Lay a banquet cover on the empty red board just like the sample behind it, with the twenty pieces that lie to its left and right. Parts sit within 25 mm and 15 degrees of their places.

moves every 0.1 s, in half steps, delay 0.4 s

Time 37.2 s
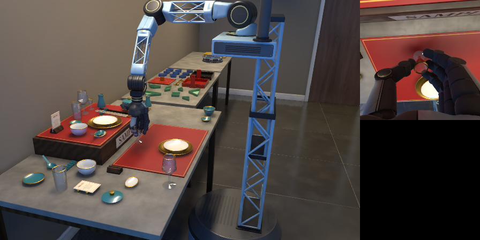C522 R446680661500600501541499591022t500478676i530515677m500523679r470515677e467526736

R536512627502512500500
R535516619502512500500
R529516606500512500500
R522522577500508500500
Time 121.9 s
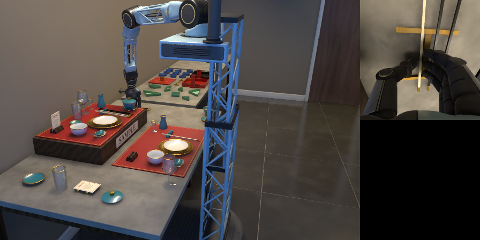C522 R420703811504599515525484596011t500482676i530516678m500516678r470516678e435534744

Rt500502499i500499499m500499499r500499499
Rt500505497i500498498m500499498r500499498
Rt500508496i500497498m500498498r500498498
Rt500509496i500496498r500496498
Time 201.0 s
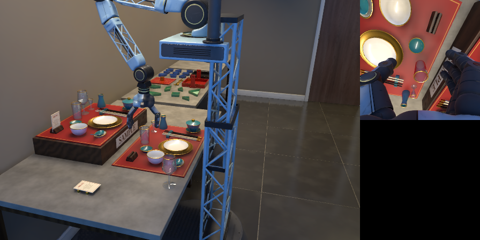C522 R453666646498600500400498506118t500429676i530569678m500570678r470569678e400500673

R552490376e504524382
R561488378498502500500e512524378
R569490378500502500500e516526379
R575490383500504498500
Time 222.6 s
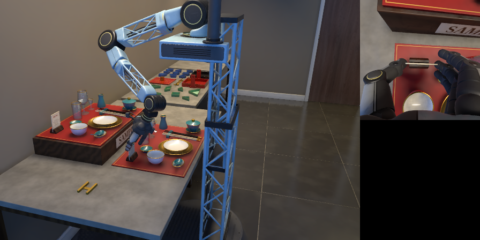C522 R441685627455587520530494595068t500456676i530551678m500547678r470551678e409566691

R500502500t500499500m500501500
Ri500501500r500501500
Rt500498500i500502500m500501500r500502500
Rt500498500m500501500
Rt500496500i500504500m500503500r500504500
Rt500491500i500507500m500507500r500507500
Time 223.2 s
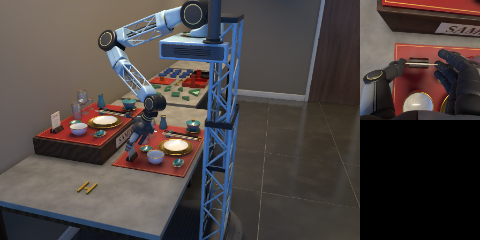C522 R441685627455587520530494595069t500455676i530551678m500547678r470551678e409566691

R500496500t500487500i500509500m500510500r500509500
R500482500t500485500i500511500m500511500r500511500
R500464502t500486500i500511500m500511500r500511500
R500442508499494496500t500487500i500512500m500512500r500512500
R500430516498486492500t500488500i500511500m500511500r500511500
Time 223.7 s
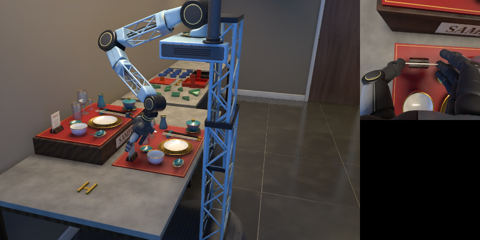C522 R441685627455587520530494595083t500448676i530558678m500554678r470558678e409566691

R498434527495476489500i500506500m500507500r500506500e491398549
R498446535496468483500i500502500r500502500e500384558
R500454541495466481500i500499500r500499500e502368557
R500456541497466480500i500498500r500498500e505364544
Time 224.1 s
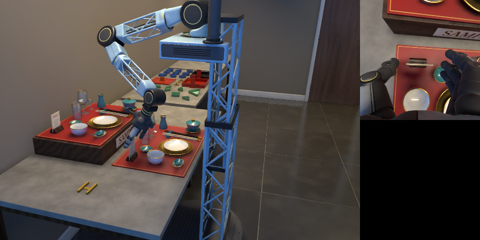C522 R441676628456588518527494596109t500434676i530570678m500566678r470570678e408560693

R499458537497466480500i500497500r500497500
R499458537499466478500i500497500r500497500
R499458537499466480500
R499458537501468479500
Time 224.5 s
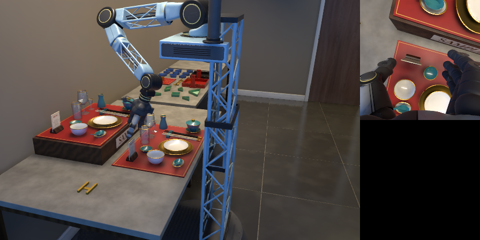C522 R441664636465593505502495600119t500428676i530573678m500570678r470573678e407530706

R499460537503468479500
R497458538503466479500
R499458537505466478500
R499456537507466478500
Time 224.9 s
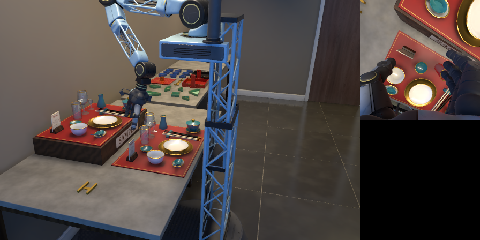C522 R441656643476597498480497598120t500428676i530571678m500571678r470571678e409509709

R497460532508470482500
R496466526506474484500
R496480517
R496492507501494496500
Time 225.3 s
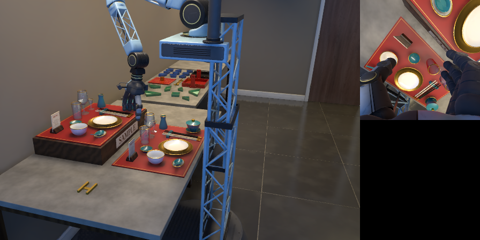C522 R441648651491600497456499590120t500428676i530571678m500571678r470571678e413482703

hold
R500502500502500500500
hold
hold
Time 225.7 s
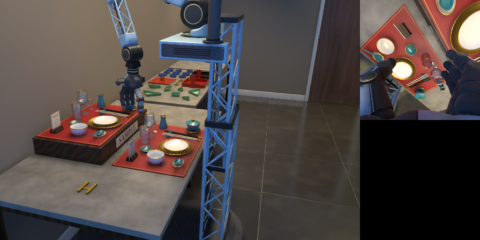C522 R441642655500600499443500582120t500428676i530571678m500571678r470571678e416464688

hold
hold
hold
hold
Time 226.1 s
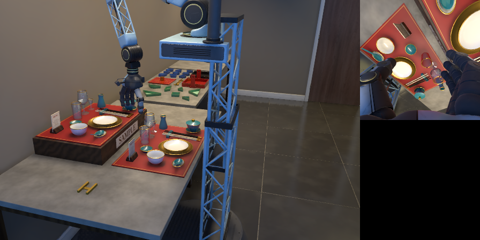C522 R441642655500600500443500582120t500428676i530571678m500571678r470571678e416464687

hold
hold
hold
hold
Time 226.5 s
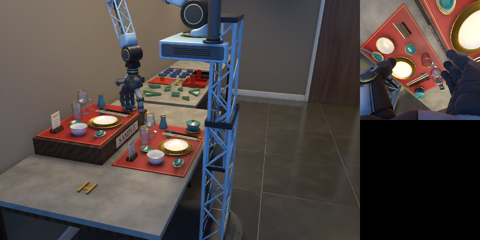C522 R441642655500600500443500582120t500428676i530571678m500571678r470571678e416464687

hold
hold
hold
hold
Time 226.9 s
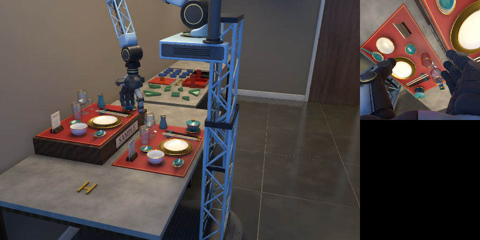C522 R441642655500600500443500582120t500428676i530571678m500571678r470571678e416464687

done
